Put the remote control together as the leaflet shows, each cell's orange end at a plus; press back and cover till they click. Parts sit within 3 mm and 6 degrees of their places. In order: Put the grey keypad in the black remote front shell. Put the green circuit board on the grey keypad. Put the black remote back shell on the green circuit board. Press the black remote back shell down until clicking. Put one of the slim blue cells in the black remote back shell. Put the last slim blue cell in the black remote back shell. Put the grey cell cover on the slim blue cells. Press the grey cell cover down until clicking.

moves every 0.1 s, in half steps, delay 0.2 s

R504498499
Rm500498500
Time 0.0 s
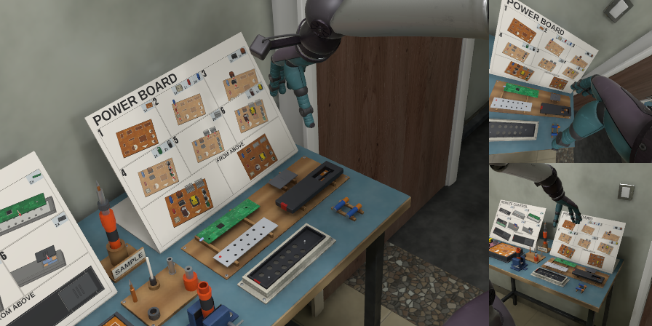C537 R506646484500600500458500591096t515488623i521606624m504606625r487607622l472604602e586573404

Ri498500500m500481499r500489501l500498501
Ri496500500m500456485r500458494l502476507
Ri495500500m502445462r502437467l506446496
Rm502458456r503449447l507439468
Ri498500500m502482469r502476456l505461455
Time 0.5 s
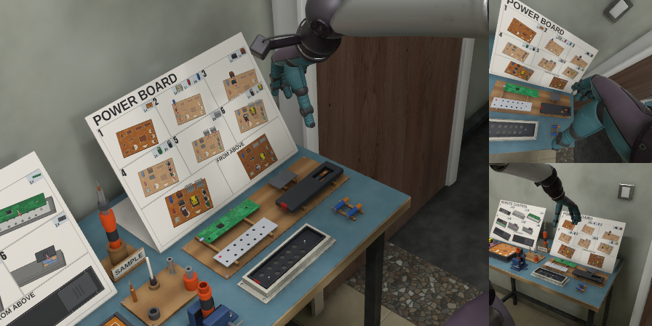C537 R506646484500600500458500591086t515488623i518605624m504573618r487578620l473590608e586573404

Rr501496479l501489465
Rm500499494l500501483
Rt500501500i500499500m500500495r500501495
R496508499500498500500t500511501i500489501r500501496l501500497
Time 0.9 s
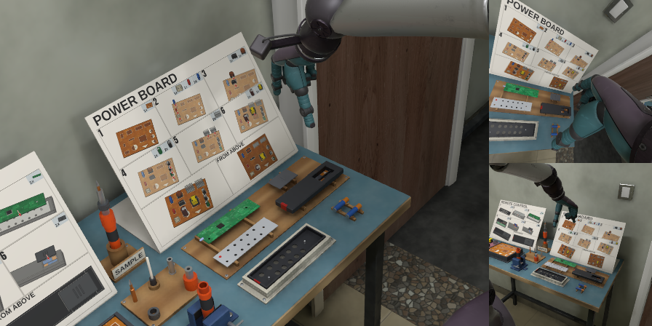C537 R506646484500600500458500591072t515488623i516605624m506544578r490539570l478539563e586573404

R486522498500496500500t500514501i500488501
R472544495500492500500t500514499i499485495
R458564495500488500500t500511493i500486488
R446580493500484502500t500513485i500486483
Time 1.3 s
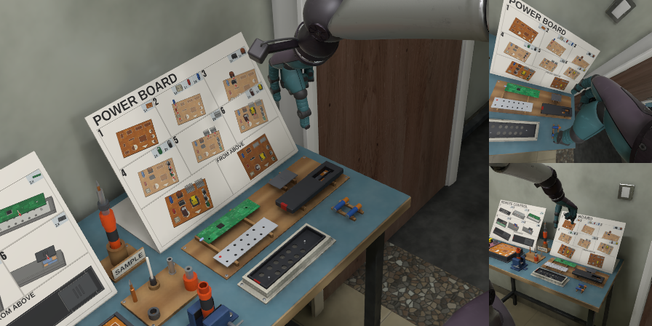C537 R505648484500600500457500590055t515499624i516594625m506544574r490540566l479539560e585573404

R439592492500480502500t500511485i501491488
R437598491500480502500t500504491i501497494
R435602491502480500500t500502497i500499499
R437604491502480500500t501503498
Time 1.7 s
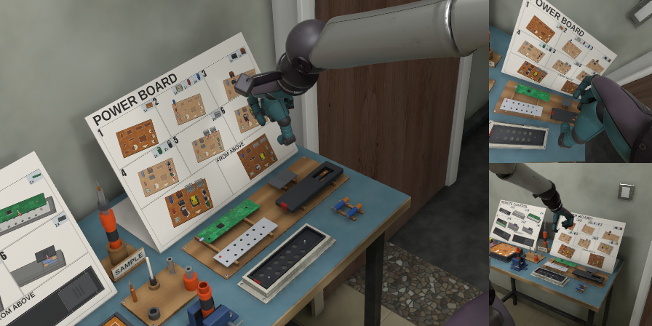C537 R495662483500600500449500586031t516515610i516577608m506544574r490540566l479539560e577575408

R442606492500480500500i500499500
R452610494500480502500
R462614496500480502500
R474618496500480502500
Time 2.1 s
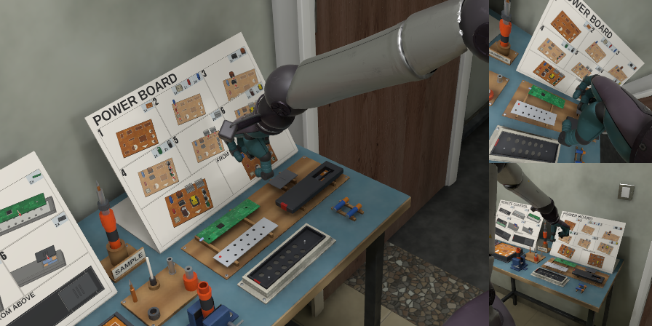C537 R484682482501600500438501578027t516518607i516576608m506544574r490540566l479539560e562582416

R485618495500480502500
R494608499502484502500
R498592498
R502572498500494502500
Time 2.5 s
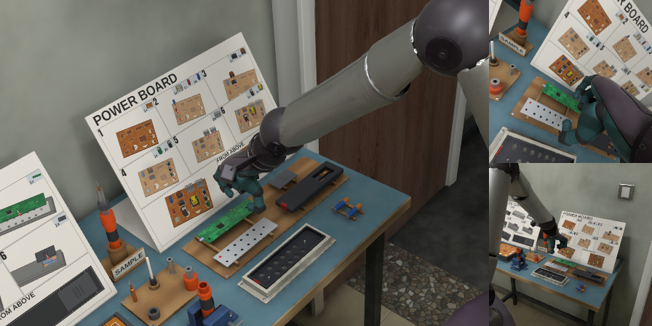C537 R480702481500600500429500571027t516518607i516576608m506544574r490540566l479539560e552589424

R502552498
R504532501
R502516498
R502504498502500500500
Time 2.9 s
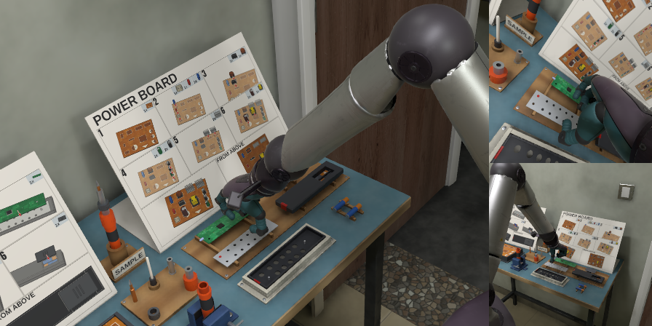C537 R480712481500600500428500569027t516518607i516576608m506544574r490540566l479539560e547594427

hold
hold
hold
R502514498
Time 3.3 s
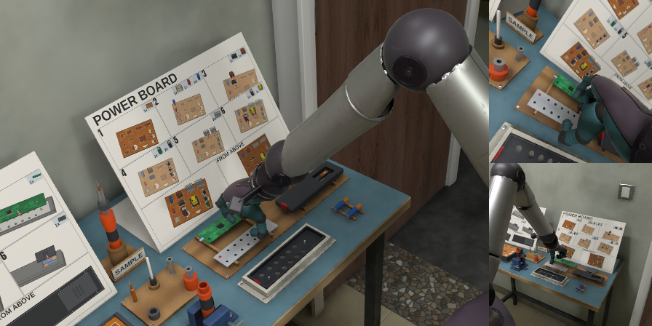C537 R480713481500600500428500569027t516518607i516576608m506544574r490540566l479539560e546594427

R502530498498502500500
R502544498
R502546500
R502536500
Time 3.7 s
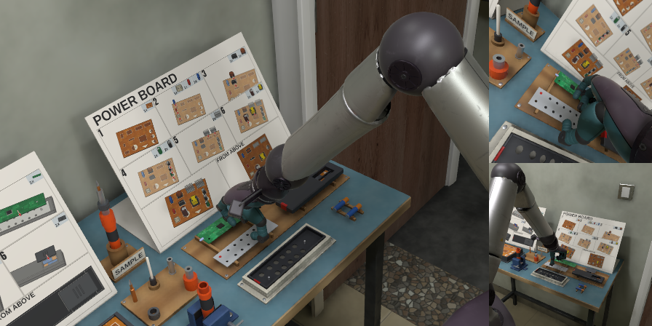C537 R480717481500600500428501569027t516518607i516576608m506544574r490540566l479539560e544597427

R502524498
hold
hold
hold
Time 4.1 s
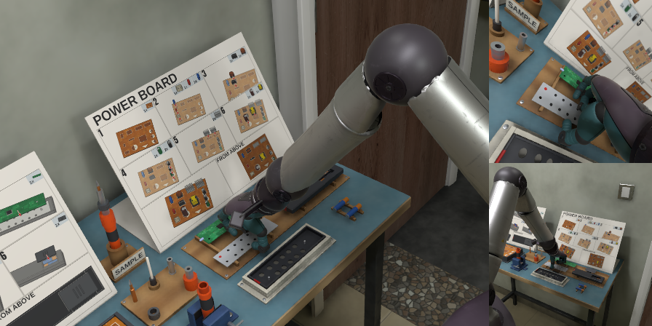C537 R480722481500600499428501570027t516518607i516576608m506544574r490540566l479539560e541600428

hold
Rt501505500i501495500
hold
Rt500504500i500495500
Ri500497500
Rt499498499i500498499m500500499r500500499l500500499
